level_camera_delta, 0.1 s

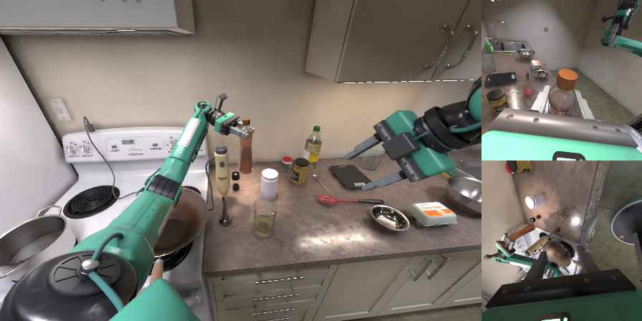R 247 226 327, -38 82 43, 29 55 -79, 60. L 29 301 689, 87 25 -43, -44 -1 -90, 47. Camera 696, 0 53 85, 100 0 0

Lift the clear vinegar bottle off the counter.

R492486504490513498500 L506449484500503500490
